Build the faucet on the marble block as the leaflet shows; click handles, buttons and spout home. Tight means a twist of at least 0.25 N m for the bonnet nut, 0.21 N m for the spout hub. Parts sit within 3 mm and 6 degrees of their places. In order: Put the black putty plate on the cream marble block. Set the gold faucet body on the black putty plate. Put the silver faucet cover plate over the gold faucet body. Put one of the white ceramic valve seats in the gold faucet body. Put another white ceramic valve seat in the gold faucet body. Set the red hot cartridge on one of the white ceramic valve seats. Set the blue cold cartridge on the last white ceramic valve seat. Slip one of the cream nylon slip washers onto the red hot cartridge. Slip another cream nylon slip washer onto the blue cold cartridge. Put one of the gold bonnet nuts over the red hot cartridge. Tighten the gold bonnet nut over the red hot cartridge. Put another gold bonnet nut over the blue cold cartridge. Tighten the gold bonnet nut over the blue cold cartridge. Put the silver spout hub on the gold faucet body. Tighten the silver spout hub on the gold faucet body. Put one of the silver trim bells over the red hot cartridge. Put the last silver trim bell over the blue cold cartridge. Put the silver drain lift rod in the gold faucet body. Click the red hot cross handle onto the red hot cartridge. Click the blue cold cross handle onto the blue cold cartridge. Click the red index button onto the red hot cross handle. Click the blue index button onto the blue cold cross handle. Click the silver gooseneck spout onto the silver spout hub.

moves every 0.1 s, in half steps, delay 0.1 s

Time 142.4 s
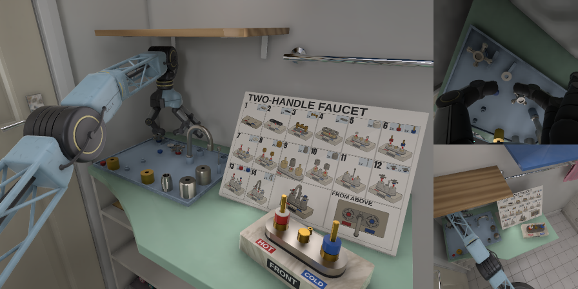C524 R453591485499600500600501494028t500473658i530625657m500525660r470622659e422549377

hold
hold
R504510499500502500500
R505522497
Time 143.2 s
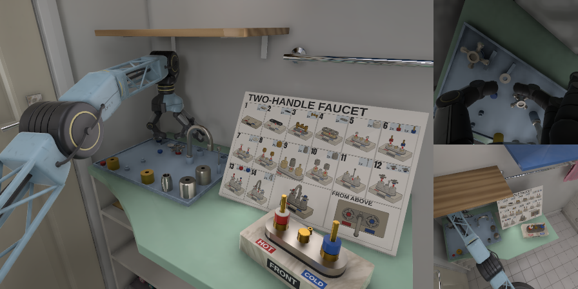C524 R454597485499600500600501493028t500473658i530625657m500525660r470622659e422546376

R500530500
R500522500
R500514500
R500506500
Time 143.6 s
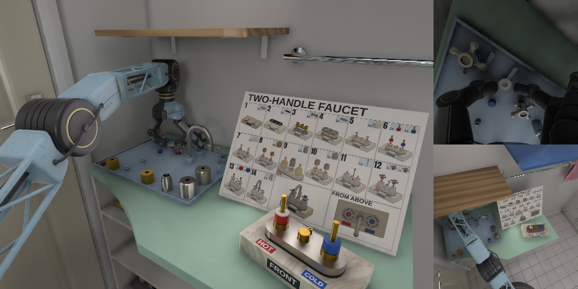C524 R454602485499600500600501493028t500473658i530625657m500525660r470622659e421544375

hold
hold
R501500498t500501500m500499500r500502498
Rt500505500m500495500
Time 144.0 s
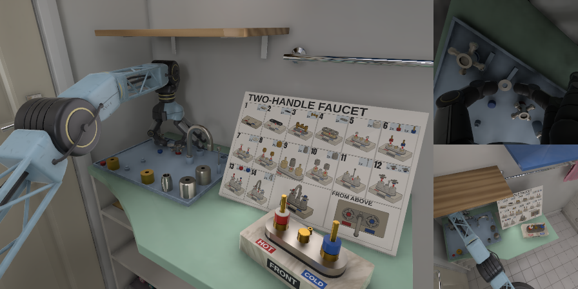C524 R454602485500600500600501493028t500473658i530625657m500525660r470622659e421544375

hold
Rm500495500
Rt500503500m500495500
Rt500499500i500499501m500498499
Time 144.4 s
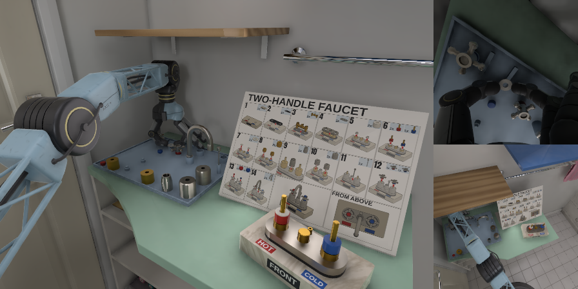C524 R454602485500600500600501493019t500477658i530625657m500520660r470621660e421544375

Rt500501499i500493506m500496498r500499501
Rr500495504
Rt500503499i500492506m500496499r500493505
Ri500492506r500493505
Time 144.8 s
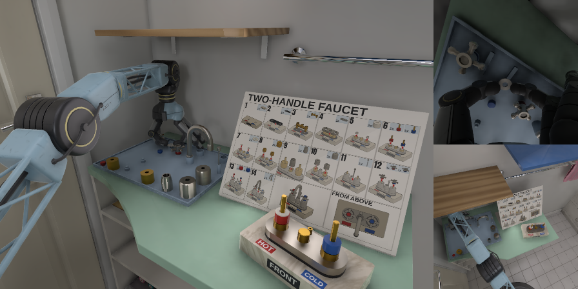C524 R454602485500600500600501493018t500478657i530619662m500518659r470618663e421544375

Ri500492506r500493505
Ri500492505r500492505
Ri500492505r500492505
R500498500i500493504
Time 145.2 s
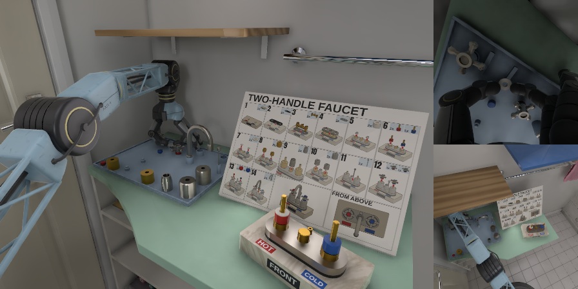C524 R454602485500600500600500493017t500478658i530608670m500518660r470610668e421544375

R499484502i500493504r500493504
R496468499
R490464486501498498500t500503499i500496502m500495498r500495503
R480468472501496496500r500496502
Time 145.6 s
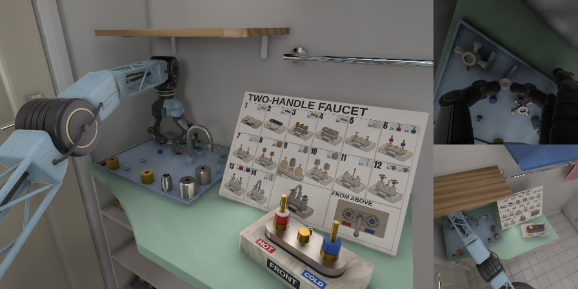C524 R453597484500600500600500493017t500478658i530601673m500518660r470603672e420542374

R470472456501494496500
R463476446499492496500
R460476436499490496500
R458480429499490496500
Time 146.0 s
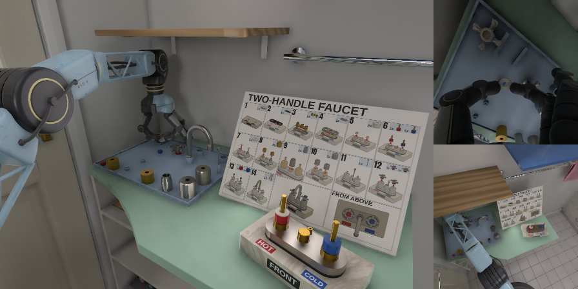C524 R446592473503600501600497499017t500478658i530600674m500518660r470600674e413524361

R463480422500488494500
R470480420499488496500
R477482417499488497500e487436418
R490482410499488497500e495440414
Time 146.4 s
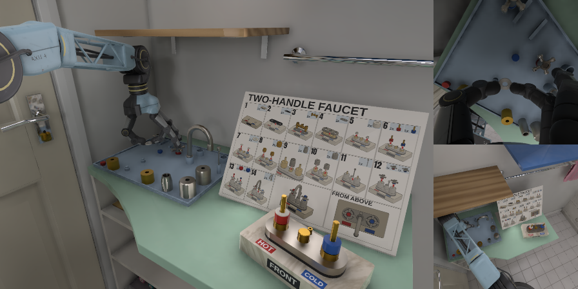C524 R439588455507600502599493508017t500478658i530600674m500518660r470600674e407507343

R503480404499486497500e500446411
R518480403497486497500e503452415
R530480405496486499500
R541480408497488501500
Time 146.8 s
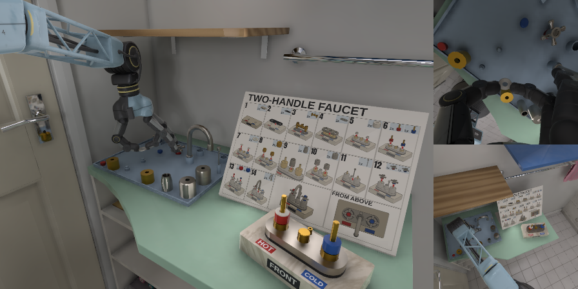C524 R441585437509600502598491518017t500478658i530600674m500518660r470600674e407498328

R551482411497488501500
R560482415497488501500
R563482418497488501500
R568484422497488501500
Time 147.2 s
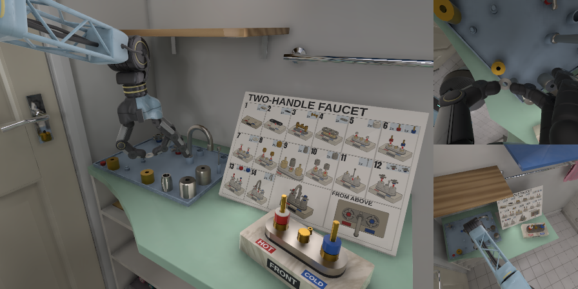C524 R454581416508600503596492528016t500478658i530600674m500518660r470600674e407491309

R571484425497488501500
R575484426497490501500
R575486428497490501500
R576486430497490501500
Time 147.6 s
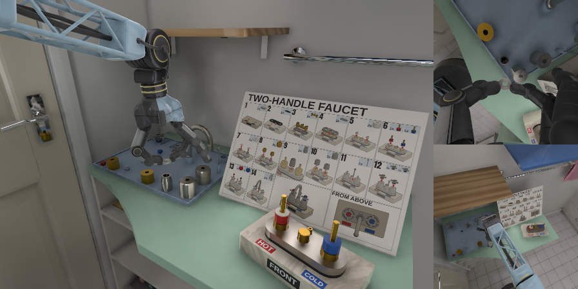C524 R468578402507600502593493536016t500478658i530600674m500518660r470600674e408489302

R578486431497490501500
R578486431497490501500
R580486432497490501500
R581486434497490501500
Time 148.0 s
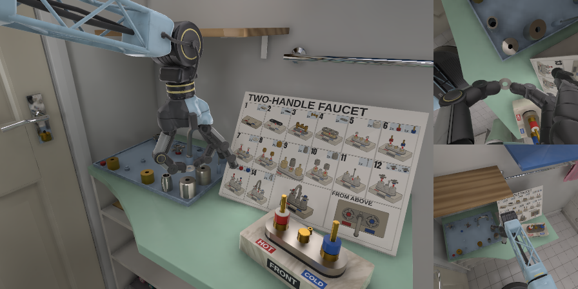C524 R487574385505600502590495544016t500478658i530600674m500518660r470600674e411488296

R581488434499490502500
R581488434499490502500
R581488434498490499500
R583490435498490499500
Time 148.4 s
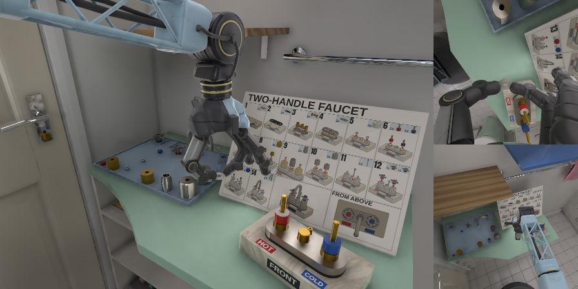C524 R505572370503600502586496551016t500478658i530600674m500518660r470600674e415488295

R583488435497490501500
R583490435497490501500
R582490437499490502500
R582492437499490502500
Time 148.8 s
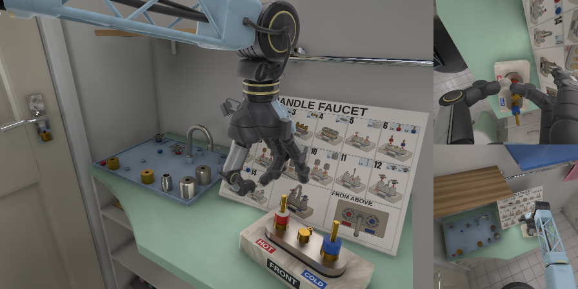C524 R522569356502600501581498558016t500478658i530600674m500518660r470600674e423490296

R583492435497492501500
R578494437497492501500
R571496446500492500500
R560500453500492500500
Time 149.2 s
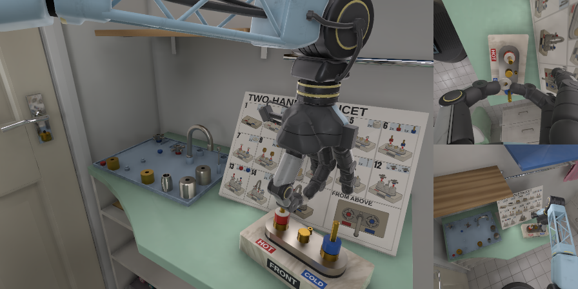C524 R540568343500600501577500563016t500478658i530600674m500518660r470600674e434494298

R548504463500494500500
R534508475498496499500
R520510484498498499500t500503498m500496499
hold
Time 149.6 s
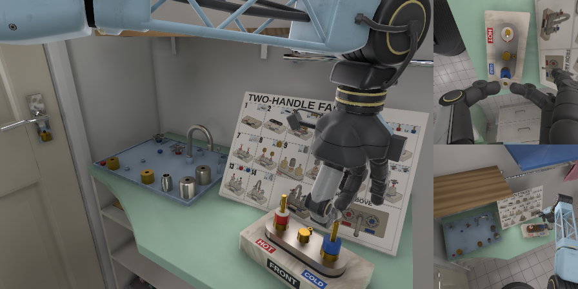C524 R547569337500600500575500566016t500478658i530600674m500518660r470600674e439496298

hold
hold
R500500500
hold
hold
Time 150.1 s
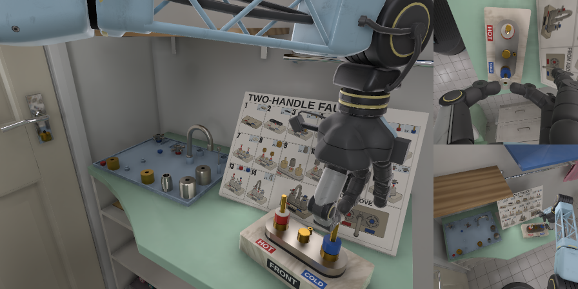C524 R548569337500600500575500566016t500478658i530600674m500518660r470600674e439496298

R500502500
R503502499
R505504497500498500500
R503508497
R500512500
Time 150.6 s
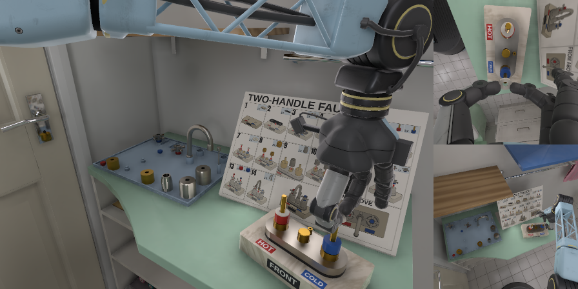C524 R548571336500600500575500567016t500478658i530600674m500518660r470600674e440496298

R500512500
R500510500
R500510500
R500510500
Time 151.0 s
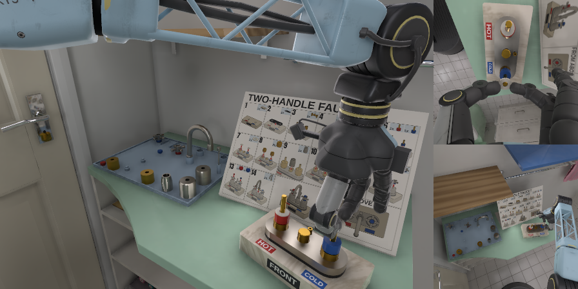C524 R548573336500600500575500567016t500478658i530600674m500518660r470600674e440496298

R500512500
R498512499
R498512499
R500510500
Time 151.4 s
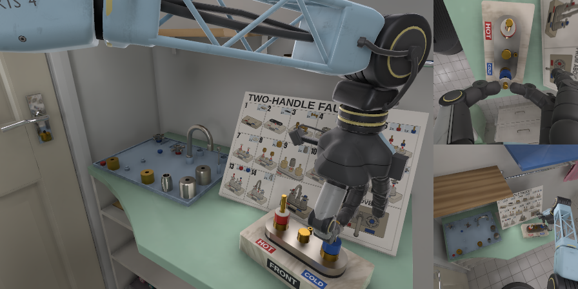C524 R548576336500600500575500567016t500478658i530600674m500518660r470600674e440497298

R500510500
R500512500
R500512500
R500512500
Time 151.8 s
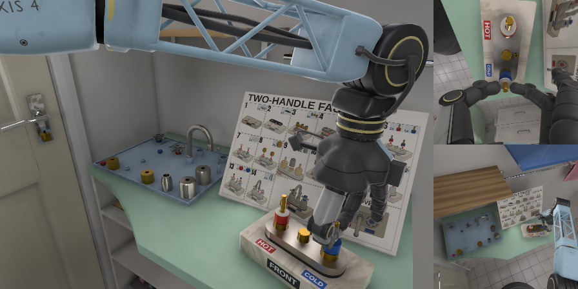C524 R548578337500600500574500567016t500478658i530600674m500518660r470600674e440497299

R500510500
R500510500
R500510500
R500510500
